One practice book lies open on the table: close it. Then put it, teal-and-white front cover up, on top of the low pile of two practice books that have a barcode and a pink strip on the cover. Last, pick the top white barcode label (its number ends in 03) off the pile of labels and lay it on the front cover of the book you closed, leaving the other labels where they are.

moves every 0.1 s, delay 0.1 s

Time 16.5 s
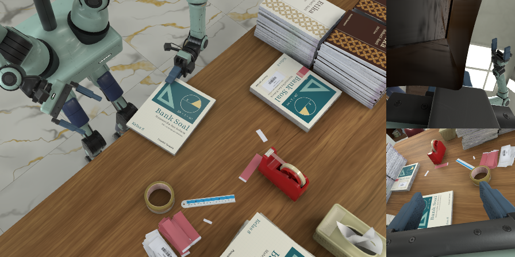C561 R432765400583548472456526414094e331698453 L478830477452500412500400500018e496757538

R525534453495509507500 L508474502496497502500
R524534452495509506500 L514466503495494502500
R524533453496509506500 L524461504495489501500
R525532453496509505500 L532462505495484501500
R526531453496508505500 L538470504495481501500
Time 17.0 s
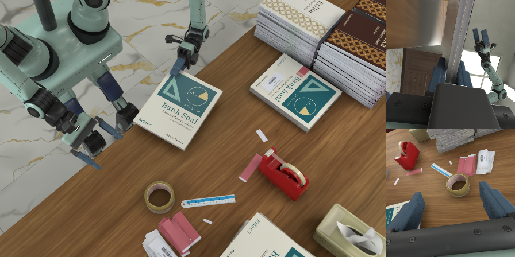C561 R444781378573554458443515419094e355701436 L486816479464497407502400502019e492745543

R526531452497507504500e551521474 L540478502496481500500
R526530452497506504500e553524478 L541485500498481500500
R526529452497505503500e553527481 L542490498499480499500
R527529452497505503500e551531483 L542493497499480499500
R527529452497505503500e546536482 L542493496499480499500
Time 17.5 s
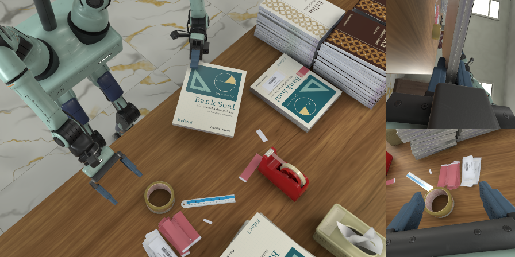C561 R456795356566556450435508424094e378712425 L506810478497498400502400502019e490739546

R527529452497505503500e540540480 L542493497499481499500
R526529452497505503500e536544480 L542493497500481499500
R525530455498505503500e533547481 L542494497500481499500
R523532460498504503460 L541496495500480499500
R518529470498504502500 L540497493499480498500
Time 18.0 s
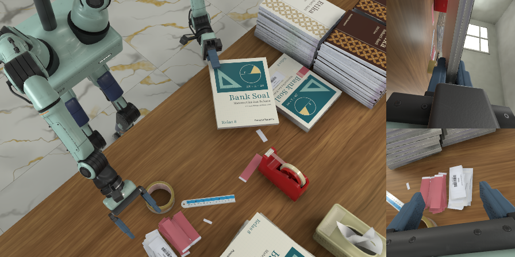C561 R468810335559558443430502429089e394733416 L526808477529502404503400499019e488736546

R512523481 L539498492500480498500
R507513491 L538499491500481497500
L538500492500481498500
L538500491500481497500
L538499491501481498500
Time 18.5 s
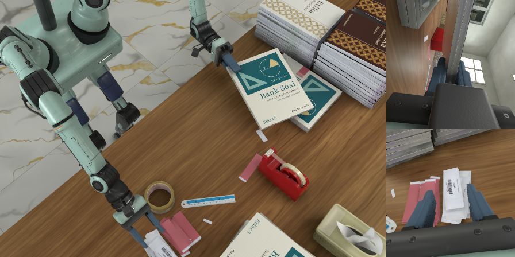C561 R471816331557558441428500431054e398741413 L544809473559504419504400498019e489737541

L537498491501481497500
L536498492501482497500
L529499493500485497500
L521498495500489497500
L511498497
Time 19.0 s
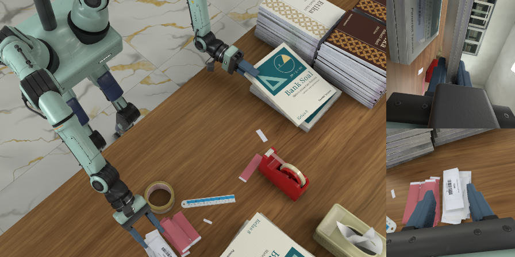C561 R471816331557558441428500431054e398741414 L559809470579507439506400496019e490739534

hold
hold
L500497500500500496500
L500497500
L500498500500500496500
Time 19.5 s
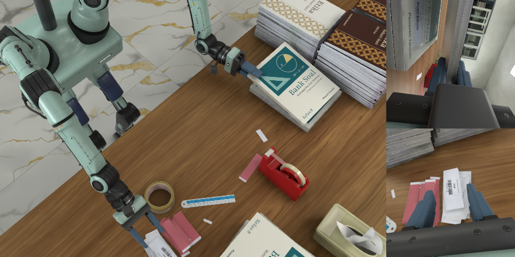C561 R471816331557558441428500431054e398741414 L560809470580506440505400496019e491740534

L500498500500500496500
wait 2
L500498500500500497500
hold
L501500500
L503503500499499497500
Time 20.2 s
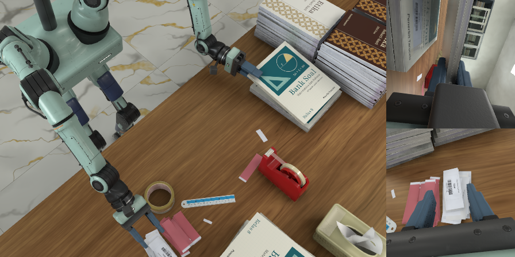C561 R471816331557558441428500431054e398741414 L560809470580505440503400495019e491740534

L506508501499498498500
L510512501500497500500
L510512501503497504500
L508507500506498508500
L504503499509499514510
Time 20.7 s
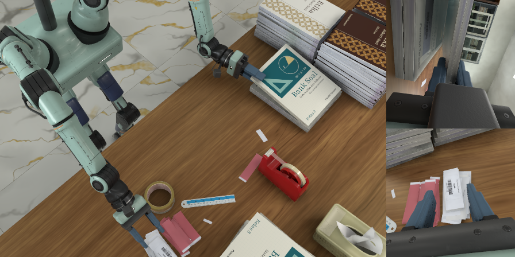C561 R471816331557558441428500431054e398741414 L564814470581512443509401492019e492742532

L502503500511500518509
L501504499512500519513
L501503499512500518500e485474486
L501502499512500518511e484476480
L502501499512500517500
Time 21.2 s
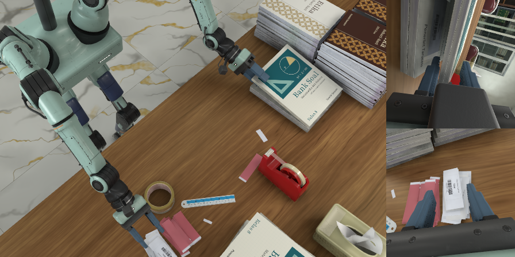C561 R471816331557558441428500431054e398741414 L565816469573544448536410475045e485730528

L501502500511499517507
L500502501510499515500e492491489
L496502503508500512506
L491500506506500508500
L486500510e492489498
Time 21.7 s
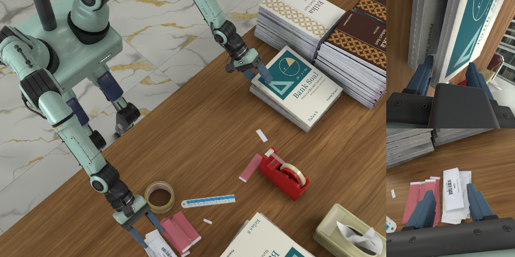C561 R471816331557558441428500431054e398742414 L564817470562566457554425463058e482726524

L484502511e492488497
L483502511e491489497
L483498512e490487499
R500503500499500501500 L480489513500500501500e485481503
R501505499 L479472512500500502500e478473510
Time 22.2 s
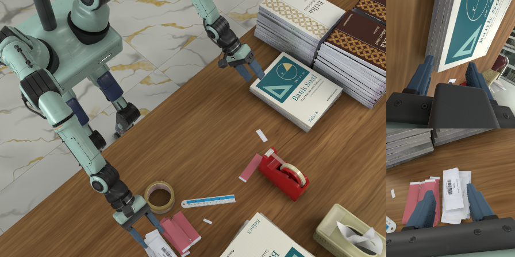C561 R471816330557557441428500431054e398741414 L556816476561567457555426462058e477719524

R502509499498500502500 L481467508499501503500e477473517
R501509499 L485472505499501504500e483481521
R502508500498500501500 L488481503499501505500
R501506499498501501500 L490485501499501505500
R502508500 L490486500499501504500
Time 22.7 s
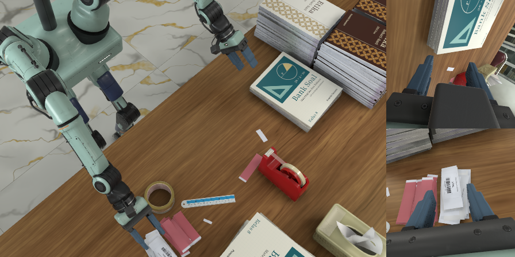C561 R472820330555557439428496431054e402744415 L549804478556570456559428462058e470711533

R501507499499500502500 L490486500498501504500
R500508499499500502500 L490486501498501505500
R501508499 L490486501498501505500
R502507500499500501500 L491485501499501505500
R501506499498501501500 L490486499499501504500
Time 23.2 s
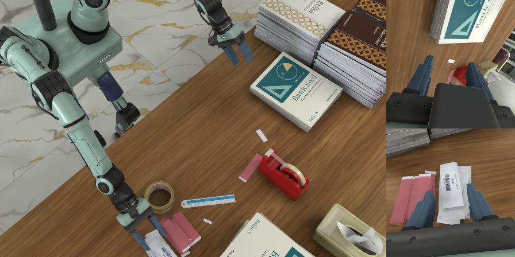C561 R472824330554557438428494431054e405747416 L544797479551573453564432463058e468710545

L493489499499501503500
R501503500 L496494499499501502500
hold
hold
R500500500
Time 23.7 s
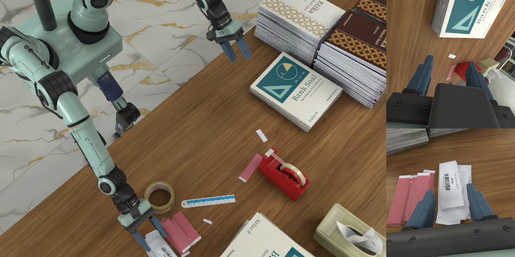C561 R473825330553557437427492432054e407749417 L542794479548574452565434463058e468710549

hold
R500501500
R501503499500499501500
R501505499
R501506499
R500506500
R500504500
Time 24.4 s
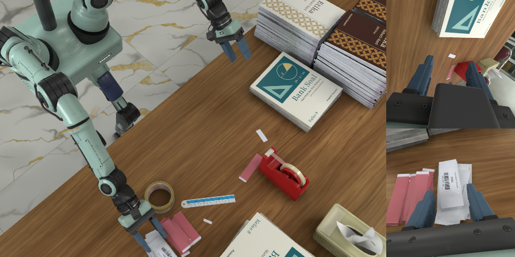C561 R473827329553558438428492431054e407750417 L542794479548574452565434463058e468710549

hold
hold
R500500500500500500475
hold
hold
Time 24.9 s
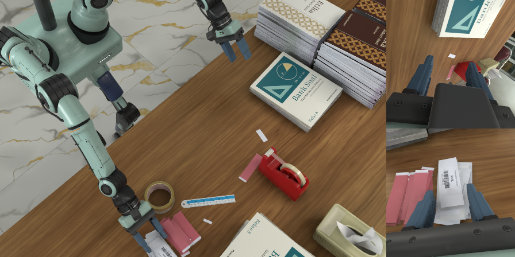C561 R473828329553557438428492431030e407751416 L542794479548574452565434463058e468710549

hold
hold
R500498500
R500494500
R500486500
R501477500
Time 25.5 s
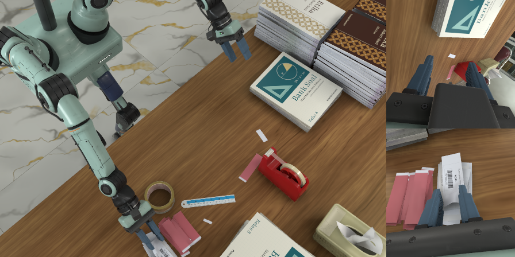C561 R473826329553557438428492431029e406749417 L542794479548574452565434463058e468710549

R500467500
R499459500
R498453502
R498449503
R498447503
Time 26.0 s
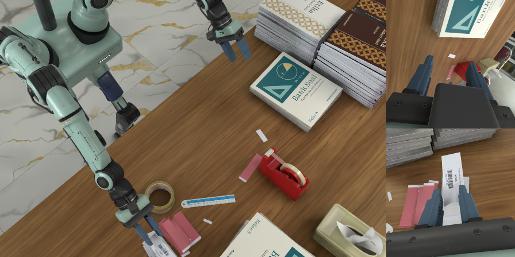C561 R472809330553557437428492431029e400737417 L542794479548574452565434463058e468710549

R497447503
R497454503
R498465503
R498479502
hold
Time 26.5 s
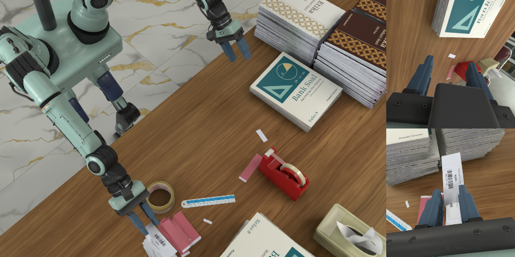C561 R471788331553557438428492431029e391727418 L542794479548574452565434463058e468710549

hold
hold
R504500506500497500500
R507500514500493500500
R511501526501488501500
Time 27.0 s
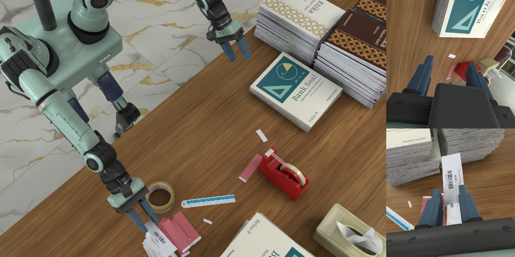C561 R472787333555558440431492429029e390726418 L542794479548574452565434463058e468710549

R514501535501484502500
R517501542502481503500
R518500543501479503500
R518500544501479503500
R518500544501479503500
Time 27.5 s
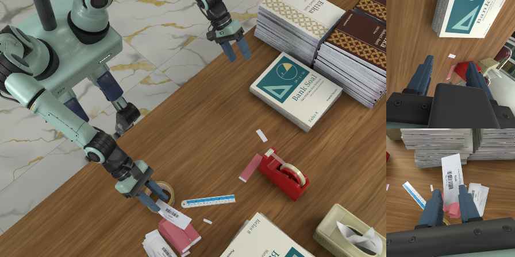C561 R480787351567561459454490412029e381726413 L542794479548574452565434463058e468710549

R518500544502479503500
R517501544502479503500
R516501544502478502500
R516500544502478502500
R516501544502479502500
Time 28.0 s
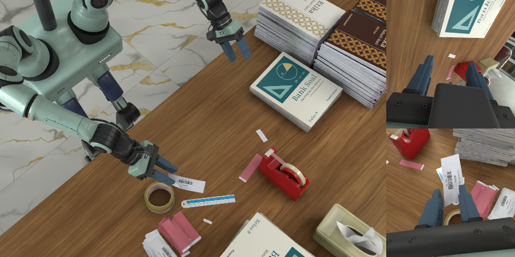C561 R488788372574565484487491401029e376732408 L542794479548574452565434463058e468710549

R516501544502479503500
R516501545501479503500e511514496
R516501544501479503500 L499501499
R516500545502479502500 L497502496500502503500
R515501544502479503500e518522497 L495504491499503506500
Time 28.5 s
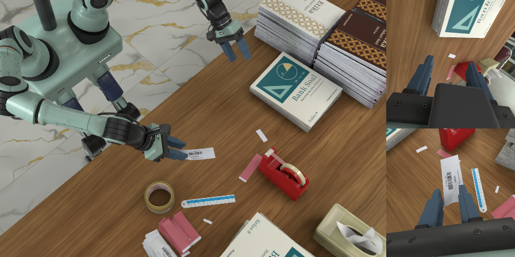C561 R495788392572568511521494402029e381739405 L542795478547574452566434463058e468711549

R514501543502480503500e521521500 L493506486498506511500e520524519
R514501543501480503500 L489508480498508514500e525531519
R514504545501480503500 L488509478497509516500e528537516
R515507546501481502500 L486508476497510517500
R516516548501483502500 L486508476497510518500
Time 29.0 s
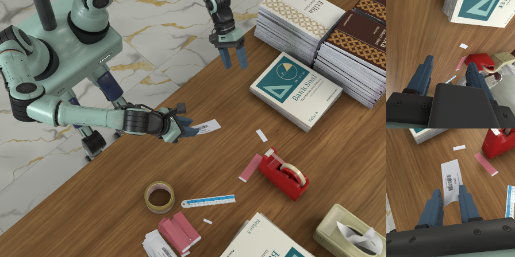C561 R502789413562571534551497414029e392748407 L537798470524580445574448457058e479724556

R517523548501484502500 L485508475497510518500
R515528545501486502500 L485508476497510517500e526542493
R510531536501489502500 L486508476497510517500e524542489
R499530517501493501500 L486508477497510517500e523543484
R489529499 L486507476498510518500e520542478
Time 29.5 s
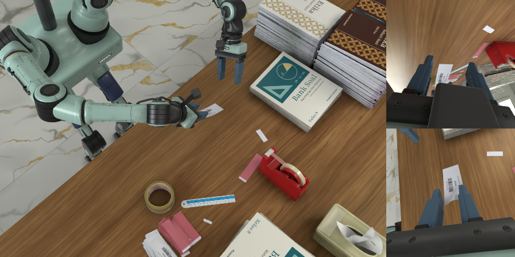C561 R507801431551572547567500426029e403757411 L531802459492580440578467446058e490743552

R480529484 L485508476498510518500e517541475
R476530479 L485507476497509517500e515540471
R478534479 L485508477497509517500e511539468
R482539483 L485510477498509516500e508537464
R487540489 L481518475498509515500e505534463
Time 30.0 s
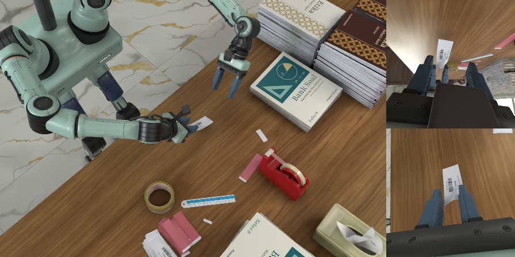C561 R498817423551572547568500426029e394764405 L524805448461571441575487435058e497761538

R492537492 L478526472498508513500e502536465
R496528496 L474534470498506512500e500539467
R498518498 L474535470499505510500
R499509500 L478531475499504508500
L484522482499503505500
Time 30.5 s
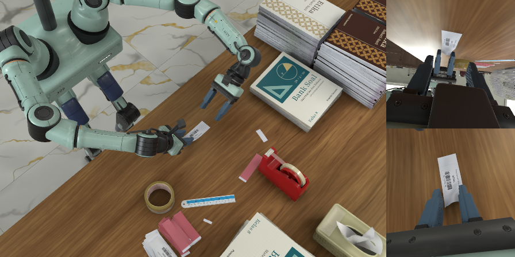C561 R496828421551572547568500427029e393770404 L513819435443561444569499428058e496777523

L491513490499502503500
hold
hold
hold
L497502497500499500500
L492504493
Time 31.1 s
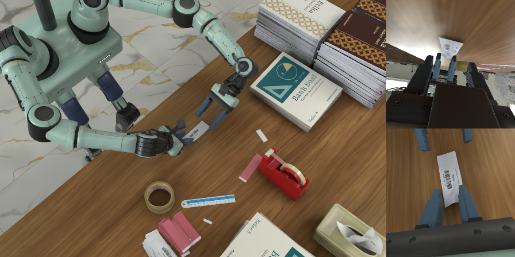C561 R496829421551572547568500426029e393770404 L510823432441559445568500427058e495780520

L485509488500498500500
L481512484500497500500
L481514484500496500500
L484513487500497500497
L490510493500498500497
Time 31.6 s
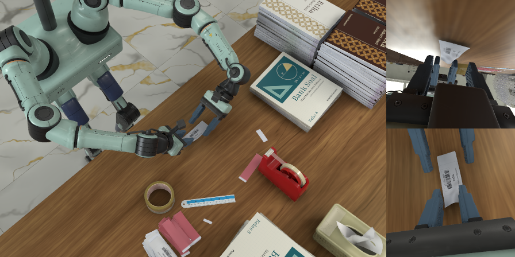C561 R496829421551572547568500427029e393770404 L503827426443559443571500429057e495783522

L496507497
L499504499
hold
hold
L500500500500500500476
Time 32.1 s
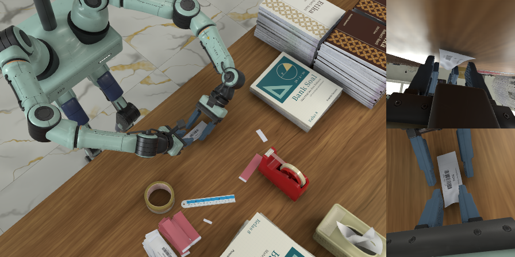C561 R496829421551572547568500427029e393770404 L501830425443559442572500430055e495784522

hold
hold
hold
R500500500500500500525
hold
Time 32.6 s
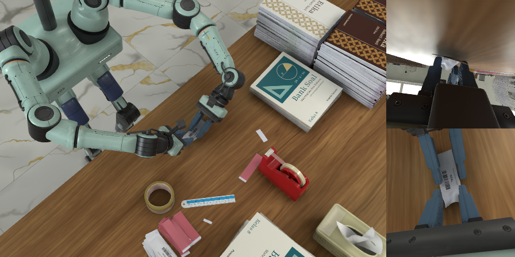C561 R496829421551572547568500427041e393770404 L501830425443558442572500430031e495784522

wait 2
R500499499
R496497496 L500497500
R491492492 L501491501500499500500
R482483485501503499503 L504480501500496500500
R475473480502506497511 L508470503500492500500
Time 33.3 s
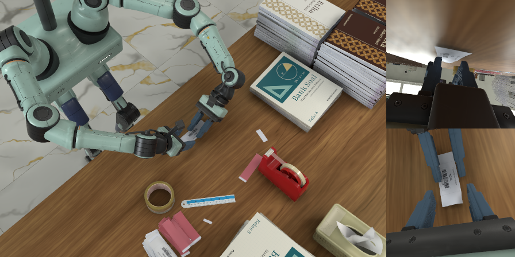C561 R494827419551572547568500426055e390769402 L501828425444558441572500431031e496782523

R468464476503509495500 L513461504500488500500
R465458476505511493512 L515458505500485500500
R464455475505513493500e442480488 L514463504500486500500
R466456476506513493517e444484492 L510473503500489500500
R472464480504510494500e455488496 L506485502500494500500
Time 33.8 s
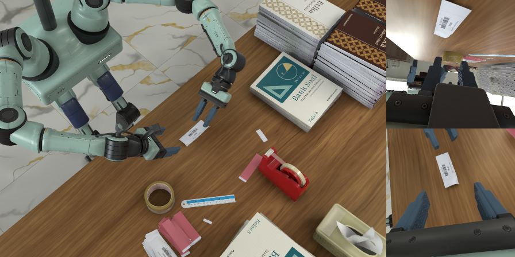C561 R479809408565564541554499416091e365759396 L507811427456559432584500446031e497771533

R480474486503507496500e468495498
R490486493502504498500
R496494497
hold
hold
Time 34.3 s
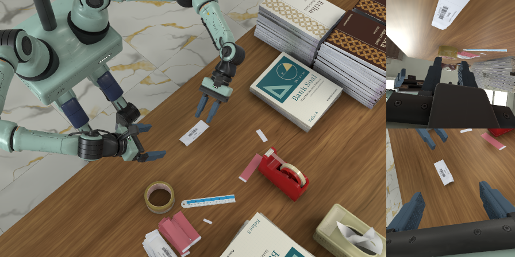C561 R472800403572559537546500411094e356757395 L508808427459559430586500449031e497770534

hold
L495505497501501500500
L489510494501502499500
L479518489502505498500
L474525486503507498500
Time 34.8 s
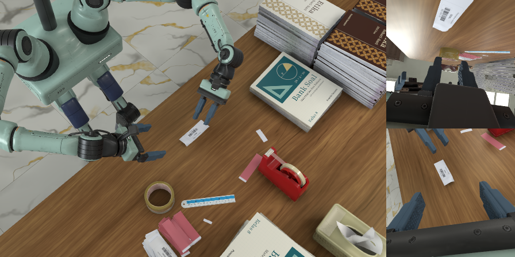C561 R472800403571559538547500411094e357757395 L505812425458560432585500447031e497771532

L472530485504507498500
L477533487503506498483
L485529492502504498500
L493523496
L498516499
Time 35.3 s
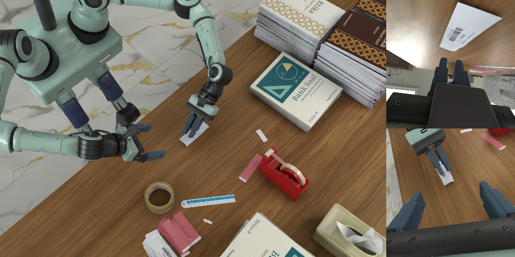C561 R472800403571559538547500411094e357757395 L495825420454564439580500440014e496776526

L499511500
L500510500
L500510501
L500508502500499500500
L498505505500497500500
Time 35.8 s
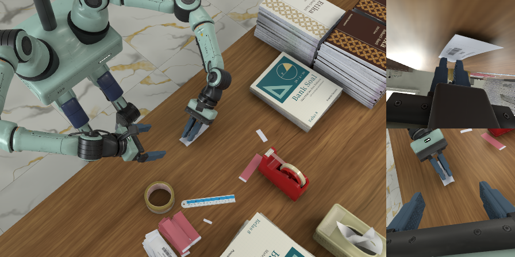C561 R472800403571559538547500411094e357757395 L495830420454564438580500440014e496779526

L494502512500493500500
L490502521501488500500e503482535
L487502528501484500500e502472543
L485502532501481500500
L484502534500480500500
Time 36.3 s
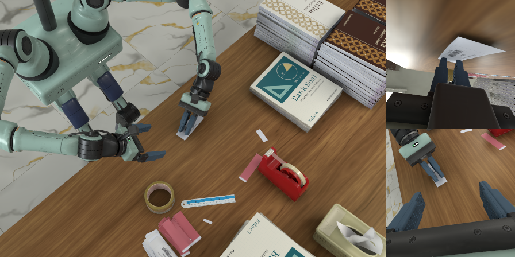C561 R472800403571559538547500412094e357757395 L491830429467564431590499457014e497770540

L484502534500480500500
L483503535500481501500
L482503535501481501500
L482503535501480501500e478426479
L485502535501480501500e476436473
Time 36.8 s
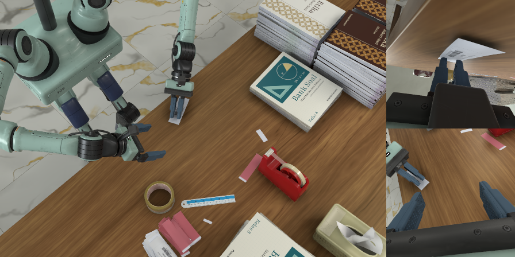C561 R472800403571559538547500412094e357757395 L483830444490563423599500487014e491742544

L490501530501483500500
L493499523501487500500
L496491513
L498481506501497500500
L500474503500500498500
